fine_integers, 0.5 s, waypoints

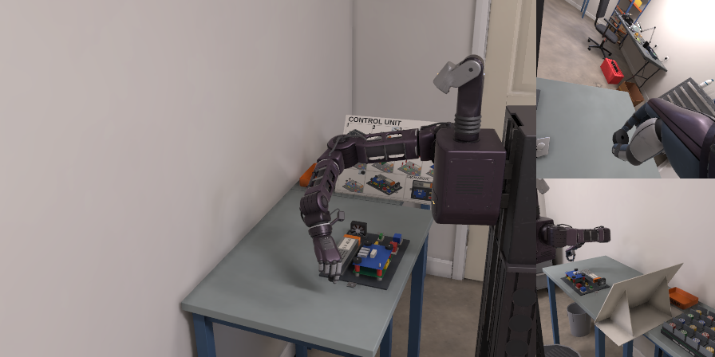R 390 145 81, 1 0 -100, -46 89 -1, 10, tips 13 23 104, 13 54 106, 6 37 54, -8 33 49, -18 33 44. Base. Camera 288 1503 992, 17 -90 -41, -98 -17 -5
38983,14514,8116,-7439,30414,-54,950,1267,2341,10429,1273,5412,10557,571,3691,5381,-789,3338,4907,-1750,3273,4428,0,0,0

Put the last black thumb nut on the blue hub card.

30076,7040,10841,-18622,25258,-61,0,1376,3588,10055,1446,4206,10225,571,3791,5281,-789,3438,4807,-1750,3373,4328,18,20,2
